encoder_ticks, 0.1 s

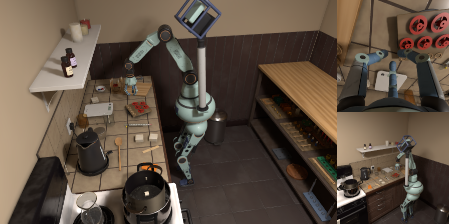R joints 3 19 112 0 44 -80, 445 -27 1024, 1 -1 -100, 22 98 -1, 26, tips 0 -21 146, 18 10 146, -18 11 147. Torso joints 315. Base. Camera 328 1704 2034, -8 -81 -57, -99 11 -2
2085,2259,3321,2045,2554,1133,26,0,-21,146,18,10,146,-18,11,147,315,0,0,2048

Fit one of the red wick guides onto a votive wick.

2042,2260,3358,2046,2518,1175,26,0,-21,146,18,10,146,-18,11,146,315,0,0,2048
